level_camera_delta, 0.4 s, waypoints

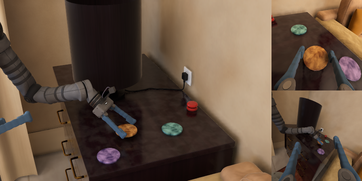R -389 566 889, 51 9 85, 79 -43 -43, 124. L -46 815 1211, 75 60 -29, -36 1 -93, 92. Camera 866, -1 46 89, 100 1 0

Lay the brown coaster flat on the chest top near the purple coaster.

R500500500 L443525486499516501490
